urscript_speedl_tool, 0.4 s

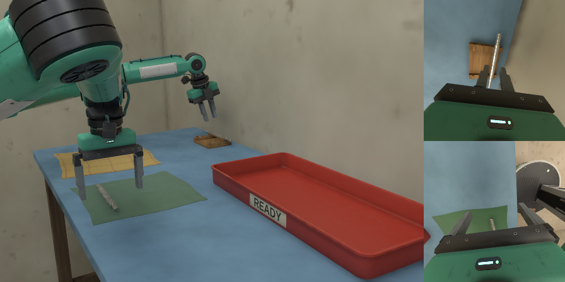R -222 307 835, 0 100 0, -88 0 -48, 110. L -16 295 1546, 23 96 14, 84 -27 47, 26. Base. Camera 397, -1 25 97, 100 3 0

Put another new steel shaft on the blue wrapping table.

speedl(in_tool([0.000, 0.000, 0.000, 0.00, 0.00, 0.00]), a=5) # right
rq_move(0) # right
speedl(in_tool([-0.045, 0.008, 0.128, 0.00, 0.00, 0.00]), a=5) # left
rq_move(194) # left
set_base([0.000, 0.000, 0.000])
